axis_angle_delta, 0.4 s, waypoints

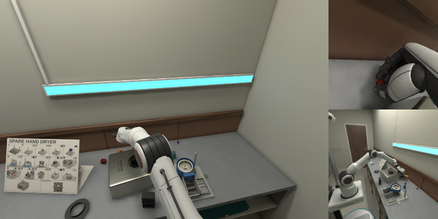R 825 126 23, 3 -4 -100, 76 -65 5, 12, tips 22 49 177, 34 82 178, 9 81 178, -14 57 94, -30 55 85. Base. Camera 31 136 776, 86 -21 -47, -24 -97 0

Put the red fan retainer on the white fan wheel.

position: 0.0 0.0 0.0; gripper: 0.0; thumb: 0.0 0.6 -0.2; index: -0.1 -0.4 -0.1; middle: 0.0 -0.4 -0.1; ring: 0.0 0.0 0.0; little: 0.0 0.0 -0.1
base: 0.0 0.0 0.0
